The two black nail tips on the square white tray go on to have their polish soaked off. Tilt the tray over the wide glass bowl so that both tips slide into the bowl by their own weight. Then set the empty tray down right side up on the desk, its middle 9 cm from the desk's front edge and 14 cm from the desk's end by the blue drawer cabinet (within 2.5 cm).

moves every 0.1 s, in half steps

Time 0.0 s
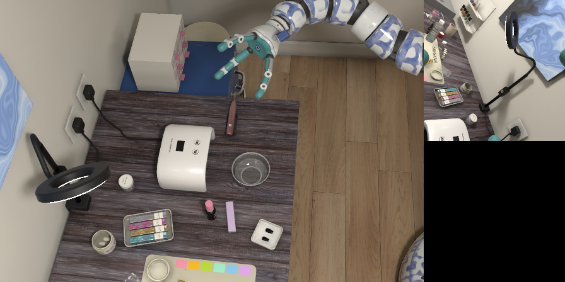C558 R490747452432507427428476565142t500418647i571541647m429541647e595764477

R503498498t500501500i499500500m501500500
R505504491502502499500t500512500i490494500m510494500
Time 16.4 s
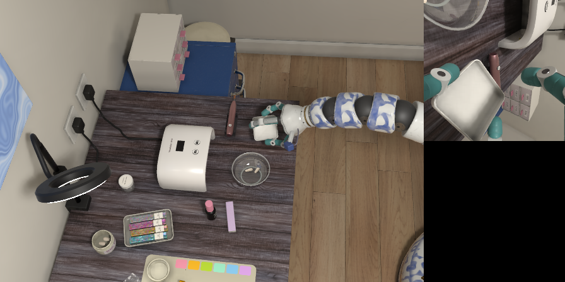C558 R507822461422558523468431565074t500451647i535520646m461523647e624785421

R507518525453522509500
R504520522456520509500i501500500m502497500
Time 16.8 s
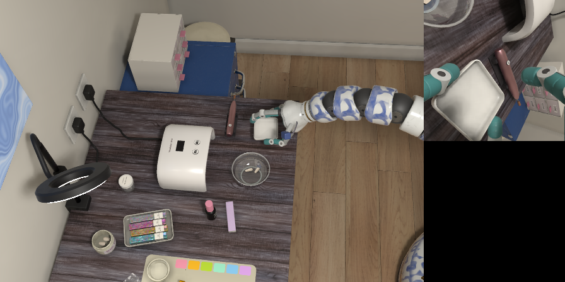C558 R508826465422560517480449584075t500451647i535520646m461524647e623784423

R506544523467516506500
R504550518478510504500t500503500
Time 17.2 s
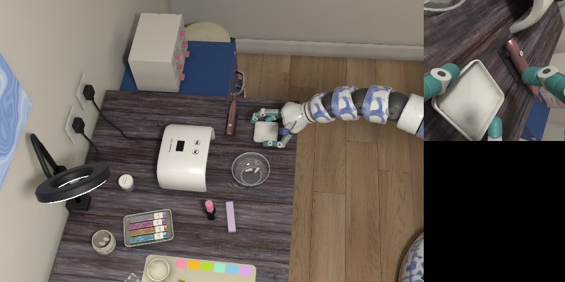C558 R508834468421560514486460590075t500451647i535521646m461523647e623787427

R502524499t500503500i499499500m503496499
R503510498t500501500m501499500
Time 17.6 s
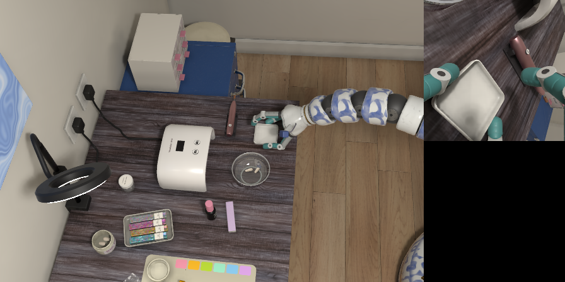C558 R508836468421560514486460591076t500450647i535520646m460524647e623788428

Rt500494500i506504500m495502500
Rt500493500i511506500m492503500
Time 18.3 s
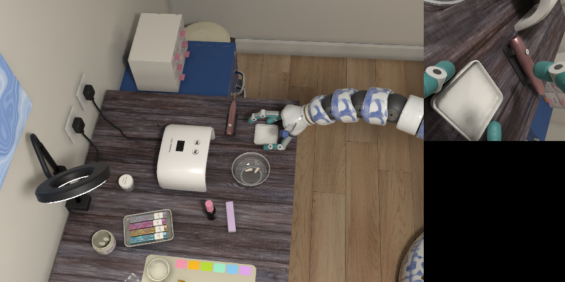C558 R508836468421560514486460591092t500446647i546527646m453527647e623788428

R504478499
R508454497t500495500i506503501m495503500
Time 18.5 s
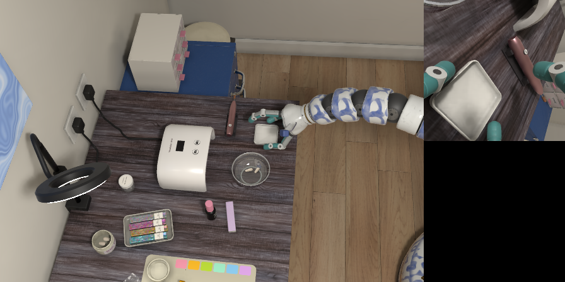C558 R508835468421560514486460591092t500446647i547527646m453527647e623788428

R521422494t500494500i506504501m494504500
R535398490t500494500i505503500m495503500
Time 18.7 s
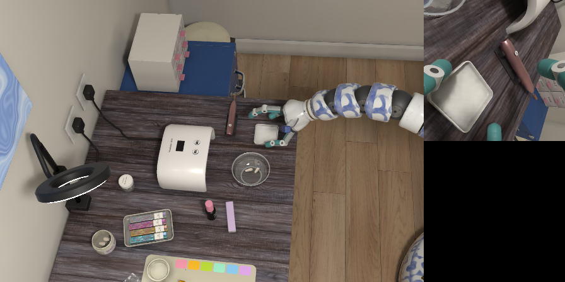C558 R510828467421560514486460591102t500441647i551529647m449530647e624786426

R556392487
R570398489
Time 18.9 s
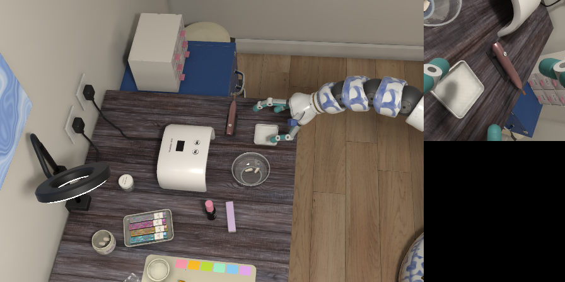C558 R514819466421559514486460591105t500439647i552530647m448530647e626782422

R573418489
R561440490
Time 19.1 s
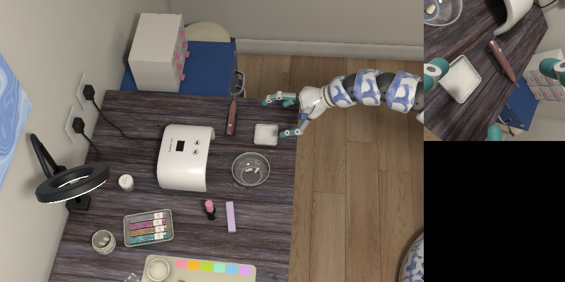C558 R520812465421560514486460591105t500439647i552530647m448530647e630780419

R539464492
hold
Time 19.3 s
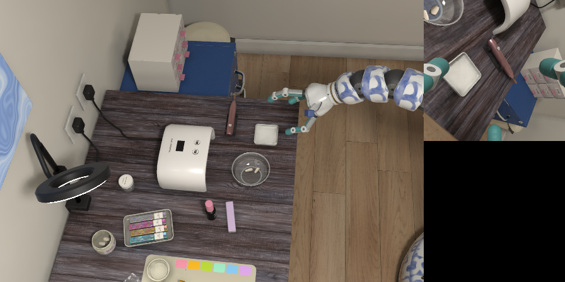C558 R523809465421559514486460591105t500439647i552530647m448530647e632779417

hold
R503500495
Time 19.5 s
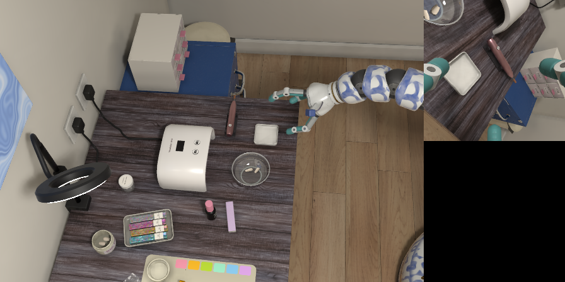C558 R524809465421559514486460591105t500439647i552530647m448530647e633778417

hold
hold
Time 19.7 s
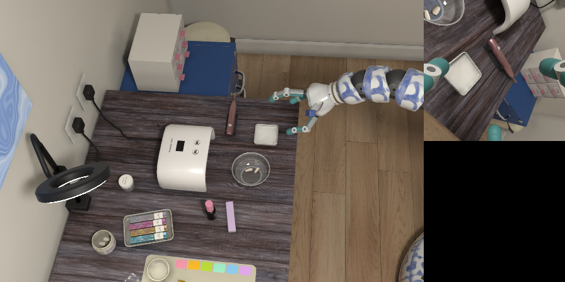C558 R524809465421560514486460591105t500439647i552530647m448530647e633778416

hold
hold
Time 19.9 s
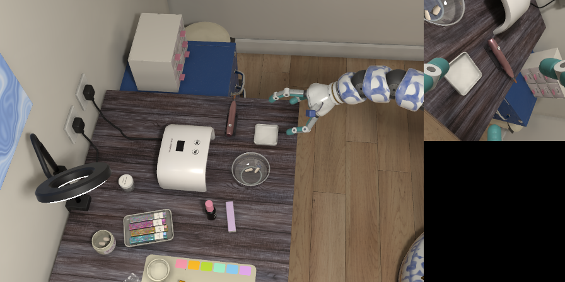C558 R524809465421560514486460591105t500439647i552530647m448530647e633778416

R500498497
hold
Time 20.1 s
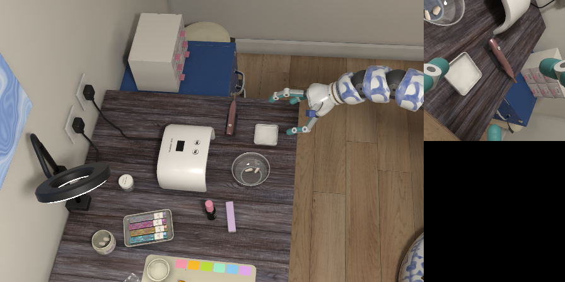C558 R524809465421560514486460591105t500439647i552530647m448530647e633778416

hold
R502498496
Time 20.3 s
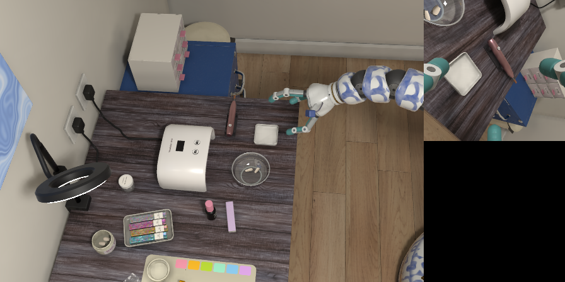C558 R524809465421560514486460591105t500439647i552530647m448530647e633778416

done
